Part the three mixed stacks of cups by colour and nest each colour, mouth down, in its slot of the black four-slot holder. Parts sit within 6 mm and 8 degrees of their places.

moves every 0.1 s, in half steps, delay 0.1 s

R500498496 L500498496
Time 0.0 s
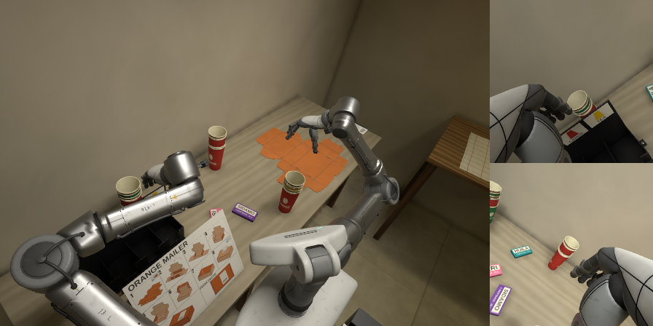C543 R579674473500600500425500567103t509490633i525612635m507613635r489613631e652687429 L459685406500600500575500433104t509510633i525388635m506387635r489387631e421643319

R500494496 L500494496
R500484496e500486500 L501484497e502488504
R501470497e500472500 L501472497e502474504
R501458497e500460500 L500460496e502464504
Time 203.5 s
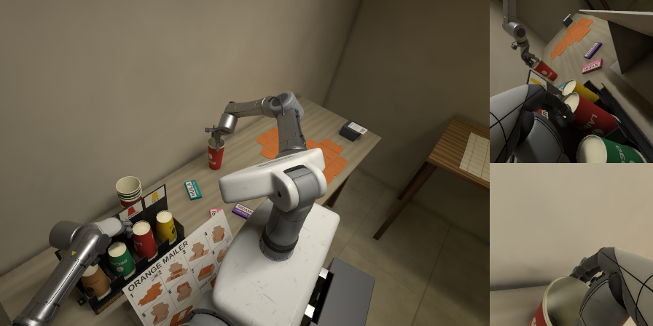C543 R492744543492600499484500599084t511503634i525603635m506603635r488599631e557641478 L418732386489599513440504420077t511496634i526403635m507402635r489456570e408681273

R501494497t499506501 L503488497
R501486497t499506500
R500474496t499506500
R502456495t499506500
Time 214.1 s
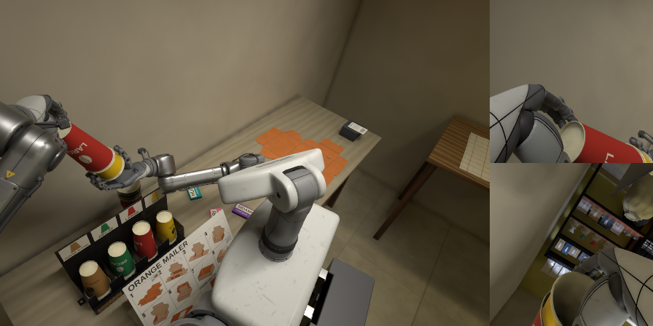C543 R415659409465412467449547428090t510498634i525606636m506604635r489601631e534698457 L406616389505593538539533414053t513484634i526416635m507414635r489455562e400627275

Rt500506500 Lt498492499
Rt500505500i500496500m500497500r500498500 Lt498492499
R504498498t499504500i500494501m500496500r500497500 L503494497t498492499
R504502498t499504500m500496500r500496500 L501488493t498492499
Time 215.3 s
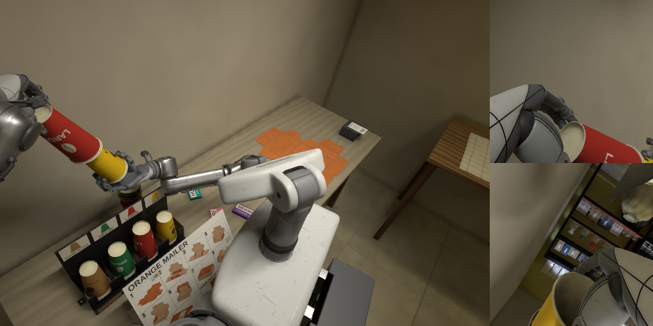C543 R417665412465412467449547428072t512508634i525597635m506597635r489594631e536700457 L402600382505592538539533414051t513483634i526416635m507415635r489455562e401618273

R504504500t498505500 L498482490t497493499
Rt497505500 L500490496t497493499
Rt497506499i500497500m501495499 Lt497493499
Rt497506499 Lt497493499
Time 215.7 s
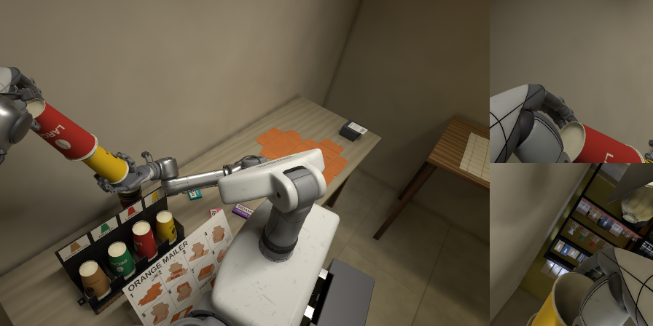C543 R417666412465412467449547428070t512509634i525596635m506596635r489593631e537700456 L401597381505593538539533414051t513483634i526417635m507415635r489455562e402616272

Rt497506500 Lt497493499
R499498503t497506500r500499500 Lt497493499
R496496511t497508500i500497500m500494500 Lt497493499
R488492523t497507499 L505504498t497493499
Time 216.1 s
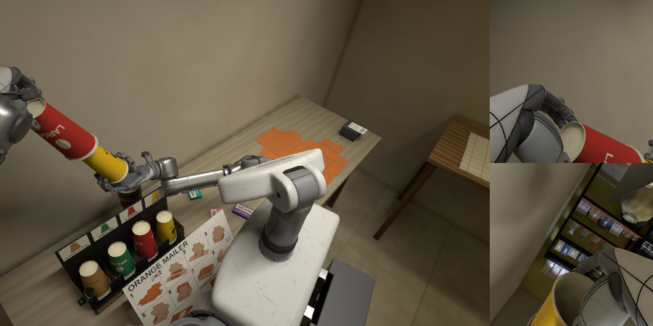C543 R417666413465412467449547428068t512510634i525594635m507595635r489593631e536700457 L401597381505592538539533414051t513483634i526417635m507415635r489455562e402616272

R480490538t496507499r500499500 L512514501499504503500t497493499
R474486549t496507500 L520530506496510506500t497493499
R474486554t496507500r500499500e471470513 L534552511493516508500t497493499e495520504
R476488548t496507500e472472511 L545574517492522510500t497493499
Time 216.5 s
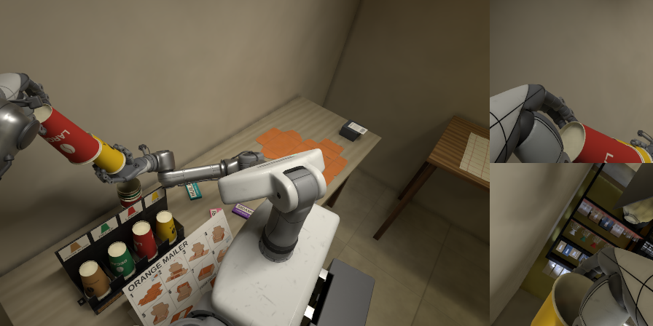C543 R411664423465412467449547428067t512510634i525593635m507594635r489592631e532695459 L405603383504594535532532411051t513483634i526417635m507415635r489455562e401619272

R483490534t496507499r500499500e478480505 L556590521490528511500t497493499
R491492519t496506499 L563598522489530514500t497493499
Rt496506499r500499500 L565602523489530514500t497493499
Rt496506500 L565602523489532514500t497493499
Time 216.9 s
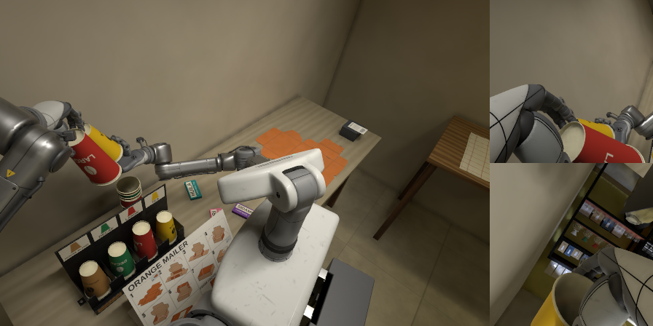C543 R409662428465412467449547428066t512511634i525592635m507594635r489591631e530692460 L417624387501596527510527404051t513483634i526417635m507415635r489455562e400628275

Rt496505500i500500501 L565604523489532514500t497493499
Rt497505500m500496500 L564604524489532514500t497493499
Rt496505500r500499500 L564604524487532515500t497493499
Rt496506500i500499500 L565604521487532515500t497493499
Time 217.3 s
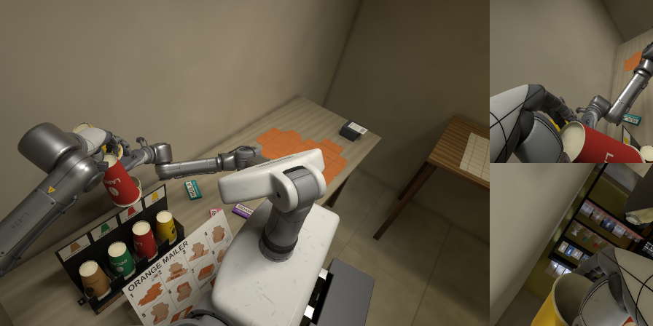C543 R409663428465412467449547428066t512511634i525593636m507594635r489591631e530692460 L430646392496598519485518403051t513483634i526417635m507415635r489455562e399637283

Rt496507499i500498499 L565602521489530514500t497493499
Rt496507499 L558602522491528513500t497493499
Rt496506499r500499500 L545602521492524510500t497493499
Rt496505499i501500500 L528600522493520508500t497493499
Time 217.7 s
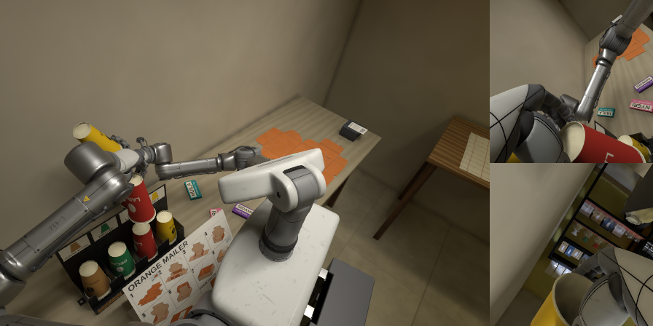C543 R409663428465412468449547428065t512512634i525592635m507594636r489591631e530692460 L440666396490599513466509406051t513483634i526417635m507415635r489455562e400645290

Rt497504500i500501501 L507598521495512504500t497493499
Rt497502500i500502500m500497499 L491592519499506503500t497493499
Rt498502500i499500500 L483580516t497493499
Rt497505500i499498500m500497500 L483562512t497493499
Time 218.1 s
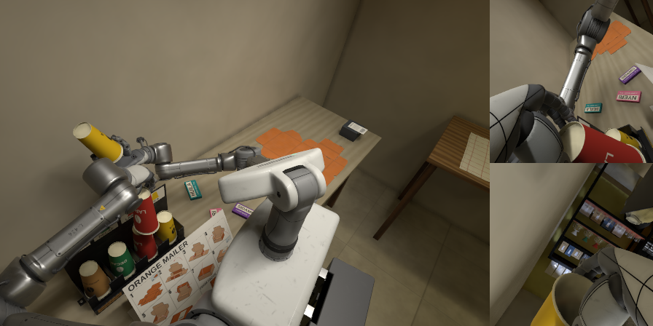C543 R409663428465412468449547428066t512511634i526593636m507593635r489591631e530692460 L441686401488599511458505409051t513483634i526417635m507415635r489455562e402657295

Rt497506500r500499500 L488542508t497493499
Rt497507499i500497500m500495500 L493522503t497493499
Rt497507499i500498500 Lt497493499
Rt497507499 Lt497493499
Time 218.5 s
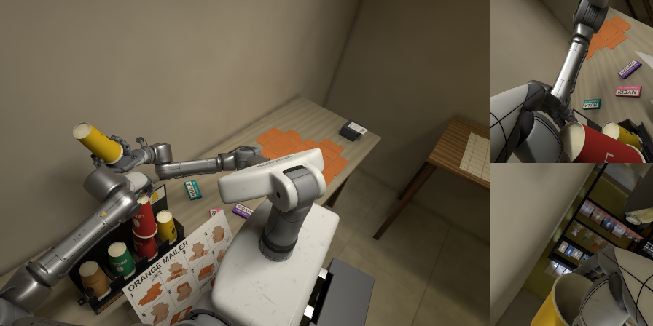C543 R409663428465412467449547428065t512511634i525592636m507593635r489590631e530692460 L439694403488599511458505409051t513483634i526417635m507415635r489455562e403663295

Rt497506500i500499500m500496500 Lt497493499
Rt497504500i500501500m500497500 Lt497493499
Rt498503500 Lt497493499
Rt498502500 Lt497493499
R500498496t498504500i500499500 L500498496t497493499
Rt497506499i500498500m500496499 L498498496t497494499m500502500
R500498496t497507499 Lt497494499
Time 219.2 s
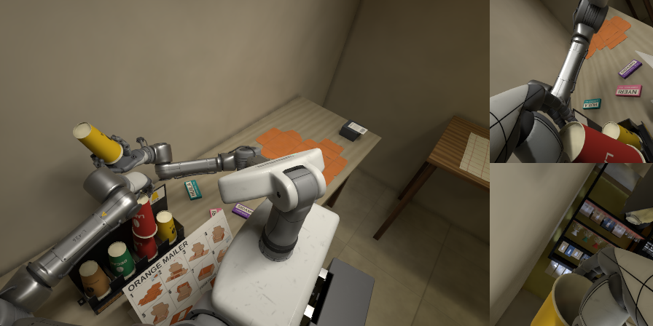C543 R409663428465412468449547428065t512511634i525592636m507593636r489590631e530692460 L438694403488599512458506409051t513483634i526417635m507415635r489455562e403663294

Rt497507499i500498500r500499500 Lt497493499
Rt497506500i500499500 Lt497493500m500503500
Rt498504500i499500500 Lt497493500
Rt498503500i500501500m500497500 L498500501t497493499
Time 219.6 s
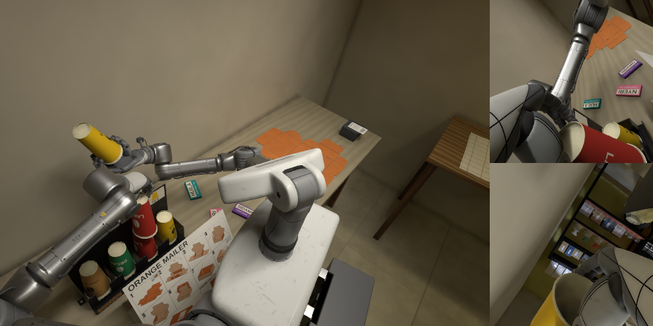C543 R409663428465412467449547428064t512511634i525591636m507593635r489590631e529692460 L438694403488599512458506409051t513483634i526417635m507415635r489455562e403663294

Rt499502500 L492504506501500502500t497493499
Rt499503500 L483512512t497493499
Rt498504500i500499500 L481522515t497493499
Rt498506500i500498500m500496500 L487540510501500502500t497493499
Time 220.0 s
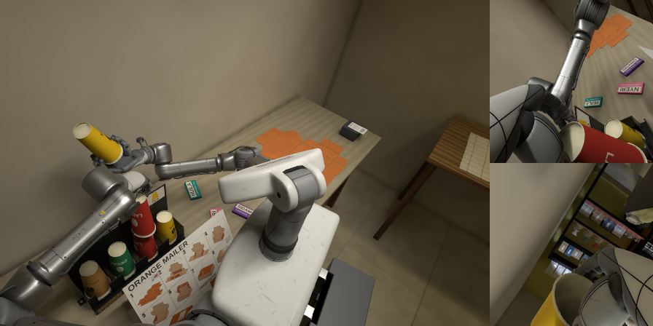C543 R409663428465412468449547428065t512511634i525592636m507593635r489590631e529692460 L435697406487598512458505409051t513483634i526417635m507415635r489455562e404664296

Rt497507500 L495556502t497493499
Rt497506499 L499566498t497493499
Rt497506499 L500568496t497493499
Rt497505499 L500570496t497493499
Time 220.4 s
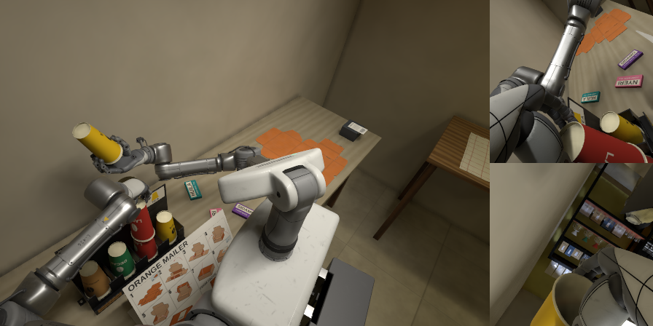C543 R409663428465412467449547428064t512511634i525591635m507593636r489590631e529692460 L434710407486598512458505409051t513483634i526417635m507415635r489455562e406673295

Rt498504500i499500500 L501570497t497493499
Rt498503500i500501500m500497499 L503570497t497493499
Rt499503500 L501570497t497493499
Rt499503500 L501568497t497492499
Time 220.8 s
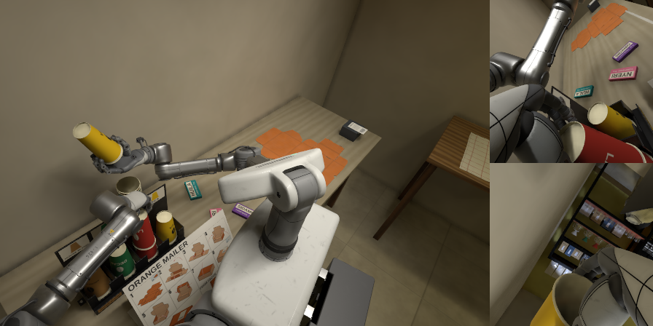C543 R409663428465412467449547428065t512511634i525592635m507593635r489590631e529692460 L434725407486598512458505409052t513484634i526416635m507415636r489455562e409682293

Rt499504500m500497500 L501566497t497492499
Rt498504500i500499500 L503554497t497491499
Rt498505500 L500540496t497490499
Rt498505500 L501524497t497490499
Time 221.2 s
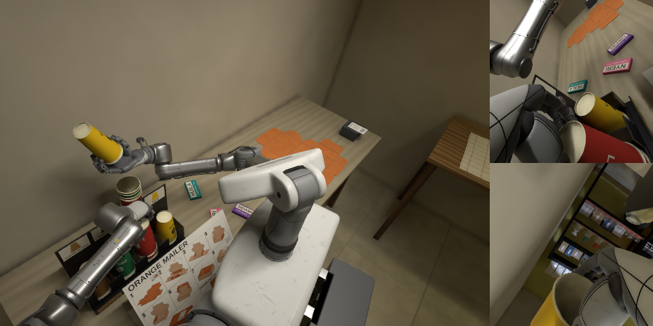C543 R409663428465412467449547428065t512511634i525592635m507593635r489590631e529692460 L434737407486598512458505409056t513486634i527415636m507413636r489455562e413688292

Rt498506500 L501514497t497489499
Rt498506500 L501506497t497489499
Rt497506500i500499500m500496500 Lt498489499
Rt497506499 Lt498489499
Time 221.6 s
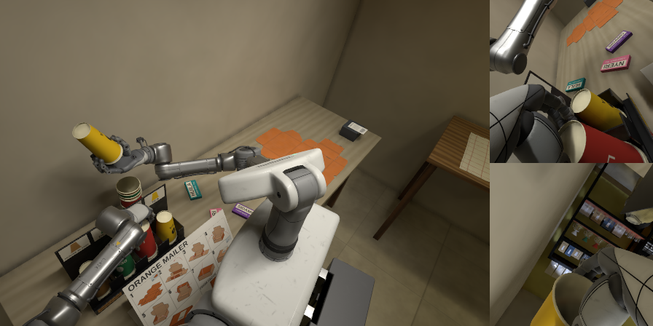C543 R409663428465412467449547428065t512511634i525592635m507593635r489590631e529692460 L434739407486598512458505409058t512487634i527414636m507413636r489455562e413689292

Rt497506499i500498500 Lt498488499
Rt497506499 Lt498490499i499505500m500504499
Rt497505500i500499500 L501500497t499496500i500502500m500501500
Rt498504500i500501500 Lt500501500i500500499m500499500
Rt498503500 Li500499500
Rt499502500m499497500 Lt500501500
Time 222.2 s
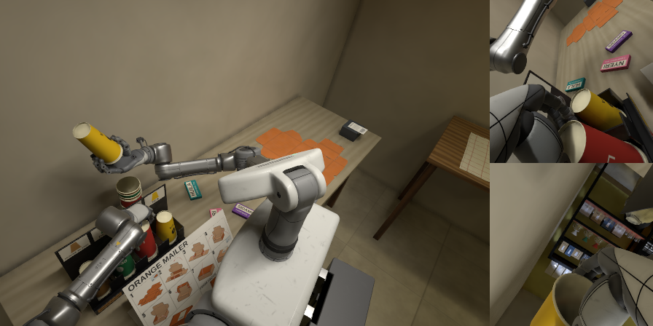C543 R409663428465412467449547428064t512511634i525591635m507593636r489590631e529692460 L434739407486598512458505409060t512489634i527413635m507412636r489455562e413689292

Rt499503500 L501496497i500499500m500499500
Rt498504500 L501490497t500502500i500498500m500497500
Rt498506499i500499500 L501472497t499506500i500493500m500493500r500501502
Rt497506499m501496499 L503454497t499507500i499491500m500492500r500501505
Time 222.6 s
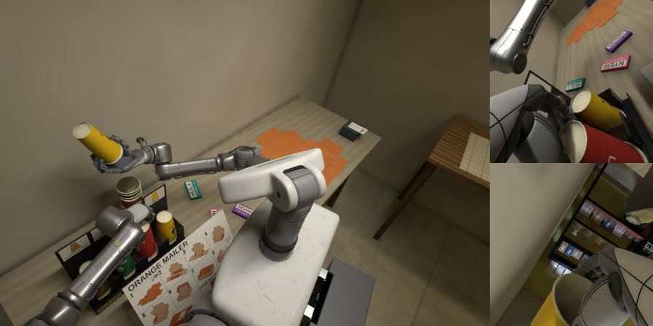C543 R409663428465412467449547428065t512511634i525592635m506593636r489590631e529692460 L434738407486598512458505409065t512491634i527411636m507409636r489455562e413688292

Rt497506499i500498500 L506436493t499504500r500501506
Rt498504500i500499500 L509428491r500501506
Rt498503500i500501500m500497500 L508434490
Rt499503500 L509448491
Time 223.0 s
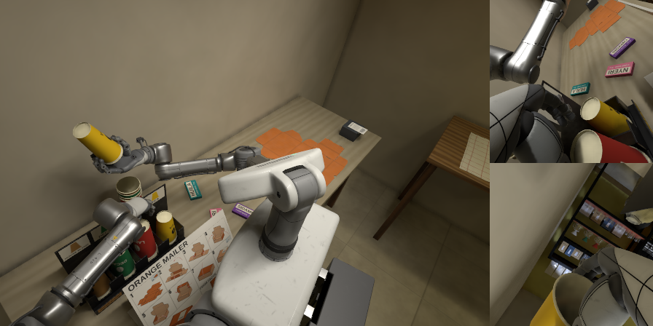C543 R409663428465412467449547428065t512511634i525591635m507592635r489590631e529692460 L435725406486598512458505409077t511496634i526403636m508402636r489456570e409682292

Rt499503500 L507472492r500500501
Rt499503500
Rt499504500
Rt499504500
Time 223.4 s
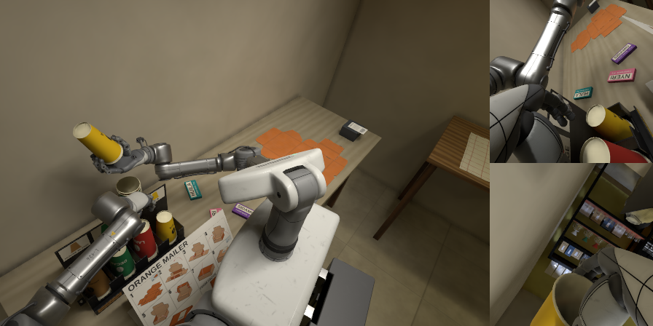C543 R409663428465412467449547428066t512510634i525592635m507593636r489590631e529692460 L436720405486598512458505409077t511496634i526403636m508402636r489456571e408680292

Rt498505500i500499500 L501496497t500502500i500497500m499497500
Rt498505500 L505486496t499505500i500494500m499494500
Rt498505500 L508474490t499508500i500491500m500491500
Rt498505500 L508450483503498497500t498510499m500490499
Rt498505500 L504428476505496496500t499509499i499495500m500491499
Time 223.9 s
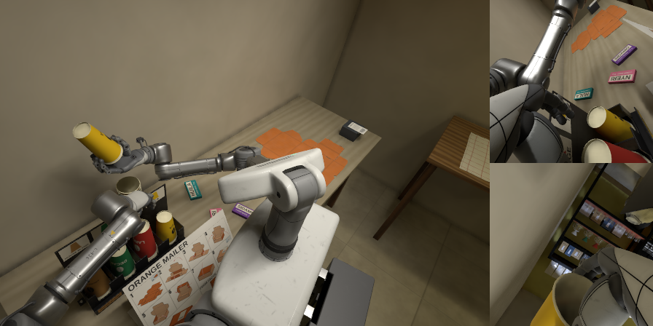C543 R409663428465412468449547428065t512511634i525592635m507593636r489590631e529692460 L437716404486598512458506409093t510503634i526394636m507394636r489456571e407678291

Rt498505499 L491408467507490490500i499496500e479452468
Rt498506499m500496499 L475396461510484484500i500496499
Rt498506499 L458392456514478478500
Rt498504500 L444396451517474475500
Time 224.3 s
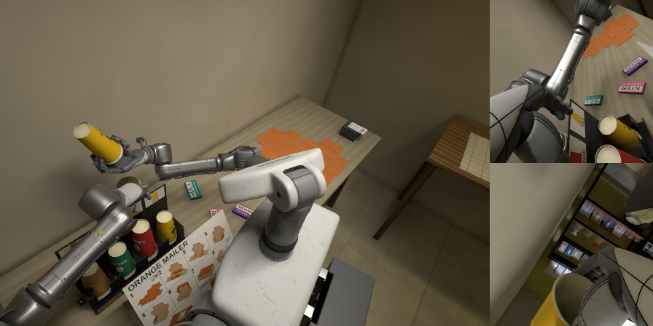C543 R409663428465412467449547428065t512511634i525592635m507593635r489590631e529692460 L434697398493598518467515407104t509510633i525390636m507387635r489456571e403669281

Rt498503500m500497500 L437398449518472472500
Rt499503500i500501500 L436398450518472472500
Rt499503500 L436396452519472474500
R503498497t499503500 L438396451519472474500
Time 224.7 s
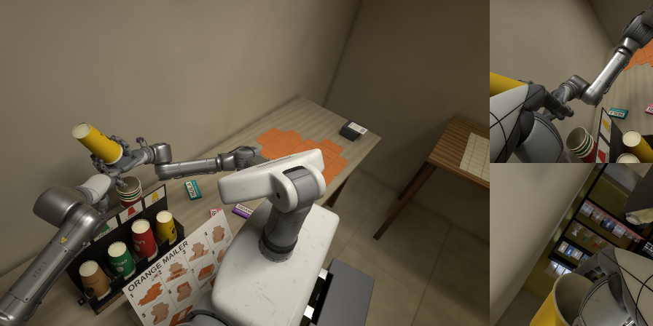C543 R409663428465412467449547428065t512511634i525592635m507593635r489590631e529692460 L421675389508595530491531405104t509510633i525393636m507387635r489456571e403663265

R506498489503500497500t499503500 L438398451518472472500
R512498477510500493500t498505500i499499500 L438400451518472472500
R522498457522500486500t498505500 L441400452519472474500
R531496438532500479500t498505500 L445404457517472475500
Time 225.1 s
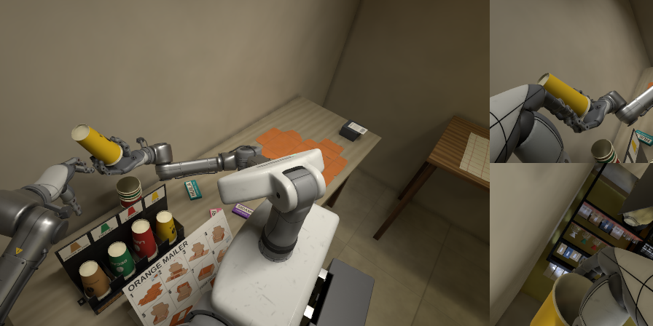C543 R410663425462415463451552430065t512511634i525592635m507593635r489590631e533689463 L408654380519587545517542411104t509510633i525393636m507387635r489456571e404657252

R536494429538498476500t498505500i500499500 L460416474515476480500
R536496429538498476500t498505500 L476432496512482483500
R528498446529498482500t498506500 L496456520508488490500
R517498466521498488500t498506499m500496499 L511478534504494494500
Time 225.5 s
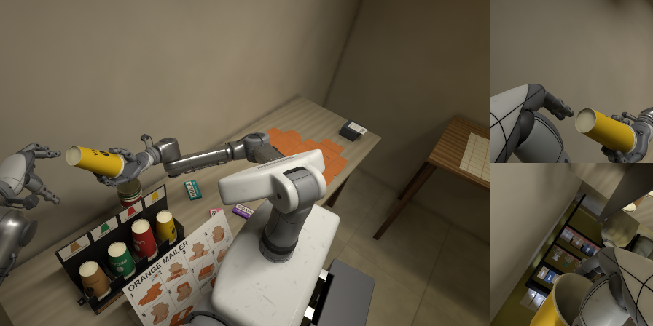C543 R416663409449434444462575446065t512511634i525592635m507593635r489590631e538675470 L400637376523579557537547420104t509510633i525393636m507387635r489456571e404654251

R510498482t497506499 L517492536
R504498494505500498500t497505500 L514496526500498500500
R503498497502500499500t498504500 L512498512
Rt498503500m500497500
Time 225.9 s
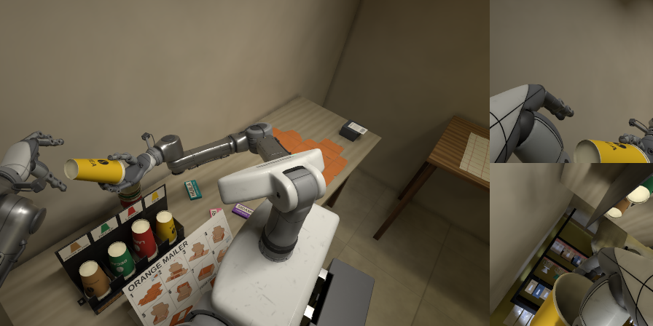C543 R416664406447440440465580451065t512511634i525592635m507593635r489590631e538671472 L403636383523578558540546421104t509510633i525393636m507387635r489456571e403654257

Rt498504500
R503498497t498504500
Rt498505500 L501500497502500499500t501496501i500496499m500502500
Rt498505500m500496500 L500510500505502498500t501493501i500500499m500506500
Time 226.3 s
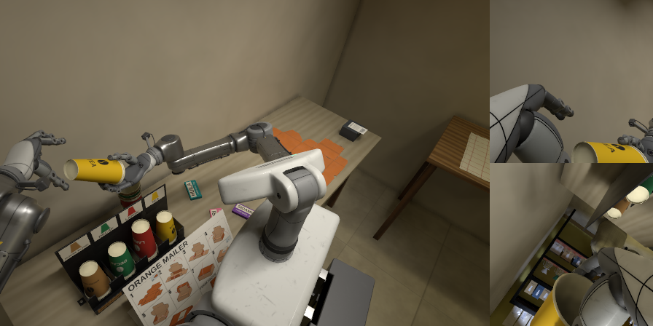C543 R417664406447441440465580451065t512511634i525591635m507593635r489590631e538671472 L403636383523578558540547421104t509510633i525393636m507387635r489456571e403654257

Rt497506500i500499500r501499500 L499522503510506493500t502490500i500504499m500509500
Rt497506499 L498534505513508490500t502490500i500508499m500510500
Rt497506499 L502544508515508489500t502490500i500509500m500510500
Rt497506499i500498500 L510542517512506492500t502490500i500509500m500510500
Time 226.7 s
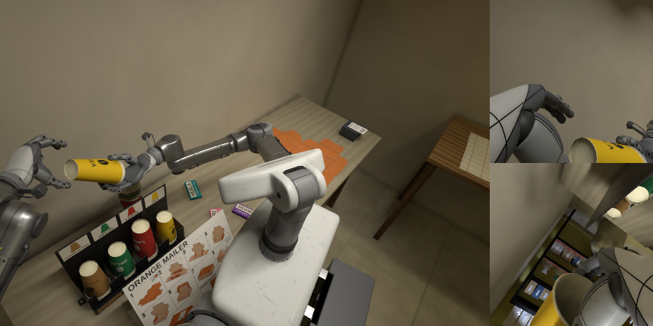C543 R417664406447440440466580451065t512511634i525591635m507593635r489590631e538671472 L403640384528574561539550422086t510499634i525397635m507397635r489456571e404660256

Rt497505500i500499500 L520534524t502490500i500510500m500510500
Rt498504500 L522524523t502490500i500510500m500510500
Rt498503500i500501500m500497500 L519516518t502490500i500510500m500511500
Rt499503500r499500500 L512506508t500497500i500505500m500505500
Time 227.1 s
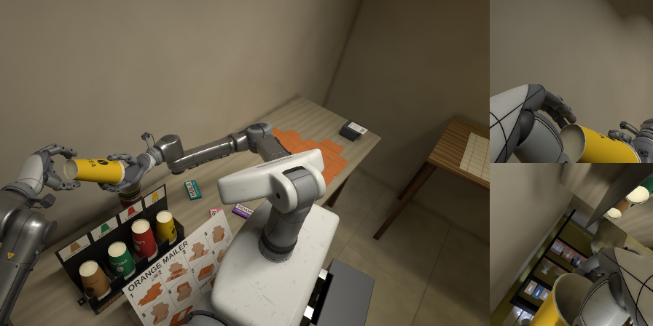C543 R417664406447441440466580451064t512511634i525591635m507593635r489590631e538671472 L405647388532569564539552424060t513486634i525410635m507410635r489456571e405669259

Rt499502500 Lt500503500i500505500m500499500
Rt498504500i500499500 Lt500498500i500501500m500501500
Rt498506499i500498500r500499500 Lt500492500i500502500m500503500r500500498
Rt498508499i500497500m499496499 Lt500492500i500502500r500500497
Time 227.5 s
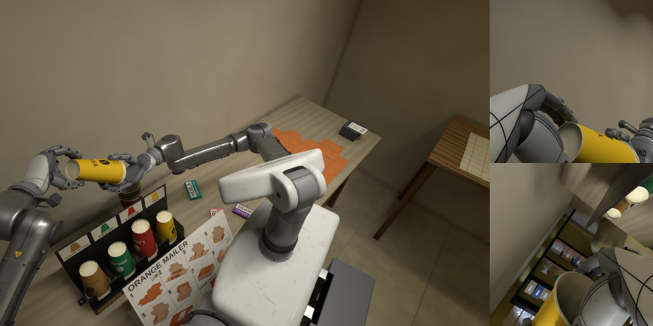C543 R417664406447440440465580451066t512510634i525592635m507593636r489590631e538671472 L407648389532569564539552424056t513486634i525416636m507413635r489456571e405670260

Rt498507499i500498500 Lt500493499i500505499m500505499r500500497
Rt498505500i500499500 Lt500494499m500506499r500500497
Rt498504500m500497500 Lt500493499r500500497
Rt499503500i501500500 Lt500493499r500500497
Rt499503500 Lt500492499r500500497
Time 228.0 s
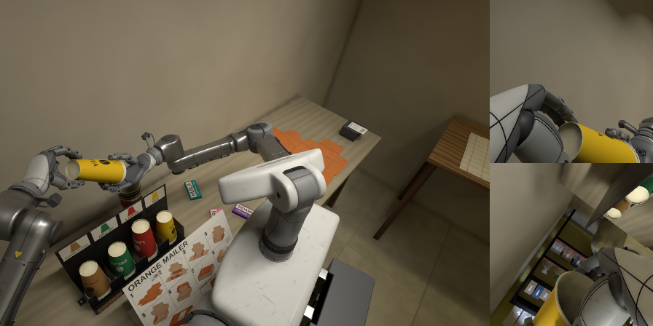C543 R417664406447440440466580451065t512510634i525592635m506593635r489589631e538671472 L407648389532570564539552424052t513484634i526417635m507415635r489456566e405670260

Rt499503500 Lt500493499r500499497
Rt499504500i499500500 Lt500493499
Rt498505500i499499500 Lt500493499r500499499
Rt498506500i499498500 L504500498t500493500r500499499
Rt498506500m501497500r500499500 Lt500493500
Rt497506500 Lt500493500
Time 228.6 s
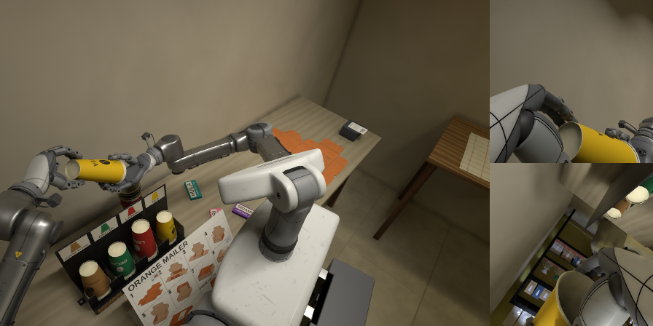C543 R417664406447440440466580451066t512511634i525592635m507593635r489589631e538671472 L407648389532569564539552424051t513483634i526417635m507415635r489455562e405670260

Rt498506500 Lt500493499
Rt498505499 Lt500493499
R501496497t499503500i500499500m500498500 Lt500494499
R500496496t499500500i500499500m500499500 Lt500494499
R500496496t500499500i500501500m500501500r500501500 Lt499494499
Rt500499500 L501498497t499494499
R501496497t500499500i500502500m500502500r500502500 L501496497t499494499
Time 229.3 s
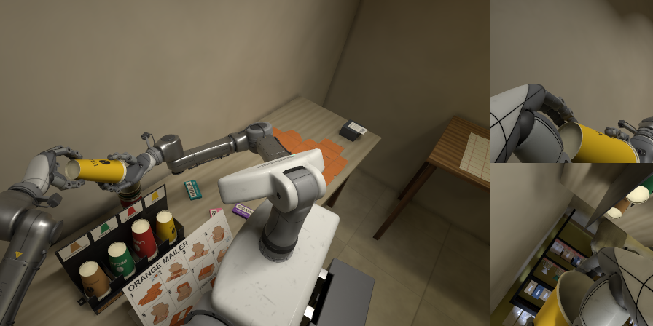C543 R417663406447440440465580451068t512509634i525593635m507594636r489589631e538671472 L407648389532569564539552424050t513483634i526417635m507416635r489455562e405670260

Rt500499500i500502500r500502500 L501496497t499494499
Rt499496500i500505500m500504500r500505500 Lt499494500
Rt499491500i500508500m500507500r500511500 Lt499494500m500503499
Rt498489500i500511500m500510500r500513500e494494501 L503498497t499493499
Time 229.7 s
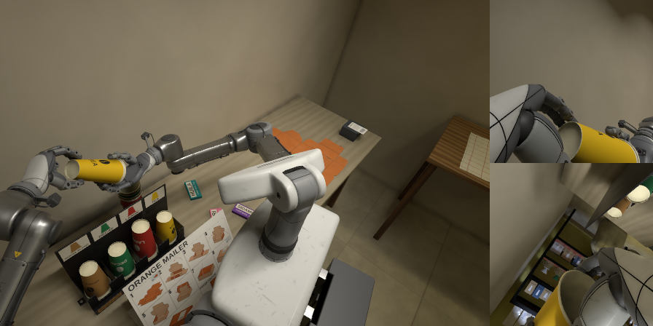C543 R416663406447440440465580451078t511504634i525599635m507599636r489596632e538671472 L406648389532569564539552424051t513483634i526417635m507416635r489455562e405670260

R504502500t498489500i500509500m500510500r500513500 Lt499493499
R509504505t499491500i500508500m499510500r500510500 L500496496t499493499m500502500
R511508510t499494499i499503500r500508500 L497492493t499494500
R514508516505500498500i499502499 L493484485t499494500
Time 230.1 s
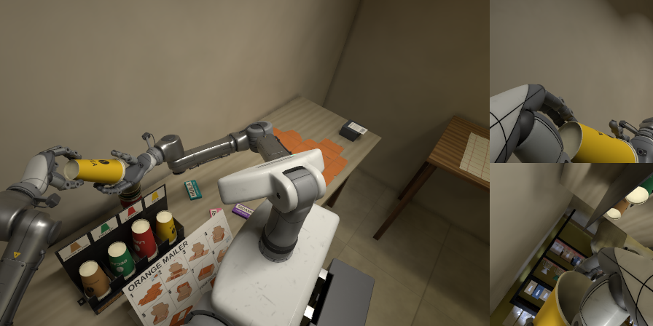C543 R417664407446441440466580451103t509491633i525611635m506611636r488611632e539671472 L406648389532569564539552424050t513483634i526417635m507416635r489455562e405669259

R515506524514498492500i500501500 L487476477t499494499
R515500533526498484500i500502500 L488474473498502501500t499492499i499504500m500504499
R513494543538498476500 L497480479496506506500t499492499
R512486550548498469500 L517496494492510512500t499493499
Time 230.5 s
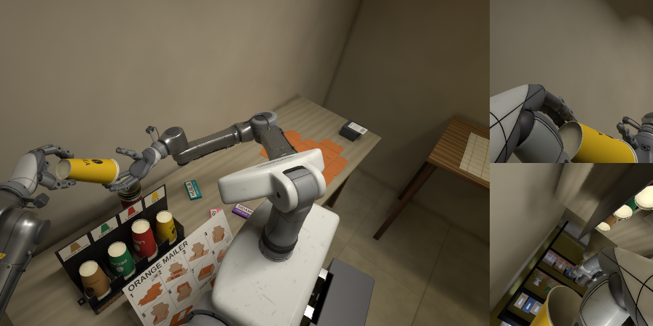C543 R420666414442457431475590465103t509490633i525613635m506612636r488613632e542654476 L404643385532571563537552423050t513483634i525417635m507416635r489455562e405664256

R511482557552498465500 L544516515487516519500t499493500
R510480559556498464500 L569534535483520525500t499493500
R509480558558498463500e470352477 L587548551481524531500t499492499i500504500m500503500
R507480554560498462500e459370468 L596556555480526533500t499492499
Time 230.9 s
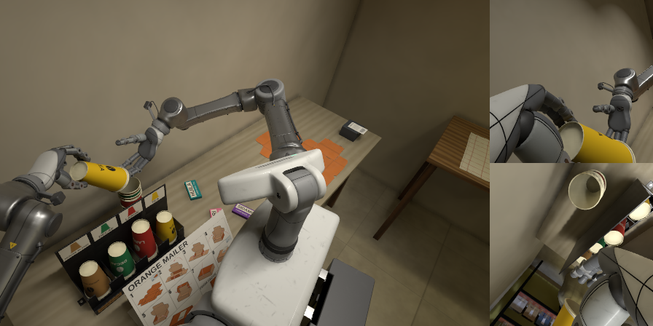C543 R422665425437501422500600501103t509490633i525612635m506612636r488613632e540622475 L416651390527582550517547414050t513483634i525418635m507417635r489455562e402661264

R508478551560496462500e452390462 L598560556478526534500t499492499
R506480548559496460500e443404458 L598560556478526534500t499493499
R504480547559498460500 L600558555478526534500t499493499
R501482546560498462500 L600558555478526534500t499493499
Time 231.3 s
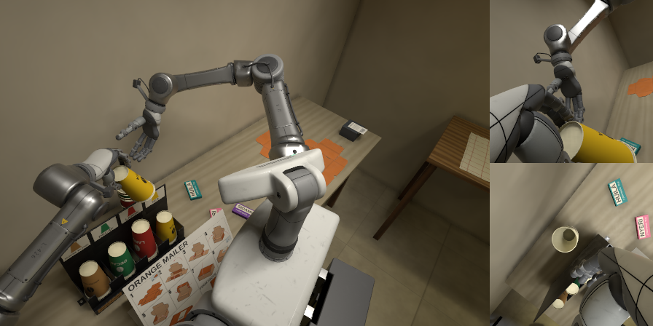C543 R424663437445548431526588540103t509490633i525612635m506612636r489613632e531601467 L436664402512594532489534407049t513483634i526417636m507417635r489455562e401658284

R503484545560498462500 L599558554480526533500t498493499
R503486540556498464500 L597560553480526533500t498493499
R502486534550498466500 L587564551481524531500t498493499
R501490526540498473500e435464448 L569570545485520525500t498493499
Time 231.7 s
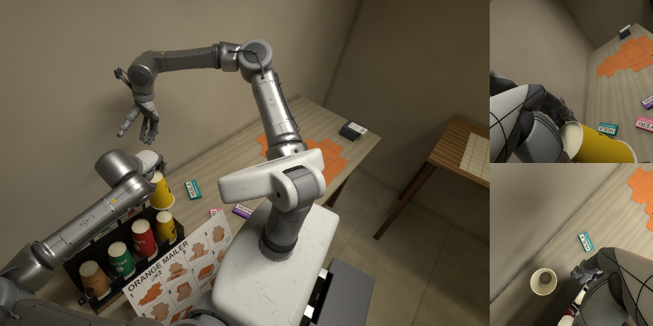C543 R425662447460579453543562566103t509490633i525612635m506612636r489613632e522591460 L453676412496598519468517407049t513483634i526418636m507417635r489455562e403655302

R500494515529498482500 L545578537490514518500t498493499
R500496504517498490500 L519586527494510511500t498493499
R498498496508498494500 L496596520t498493499
L485594516t498493499
